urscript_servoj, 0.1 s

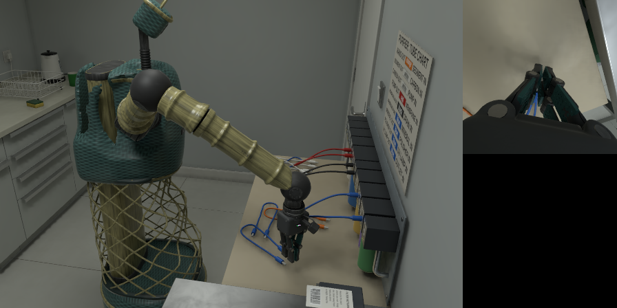R joints 144 51 2 91 -53 -55 53, 701 -637 888, 0 -1 -100, -76 -65 1, 5. Torso joints 584. Base. Camera 682 -1682 1688, -14 90 -41, 99 16 0
servoj([2.5097, 0.8859, 0.0389, 1.5871, -0.9240, -0.9595, 0.9208])
rq_move(244)
set_torso([0.584])
set_base([0.000, 0.000, 0.0000])

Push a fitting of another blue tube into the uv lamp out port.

servoj([2.4515, 0.8709, 0.1006, 1.5600, -0.9234, -0.9650, 0.8121])
rq_move(255)
set_base([0.000, 0.000, -0.0004])
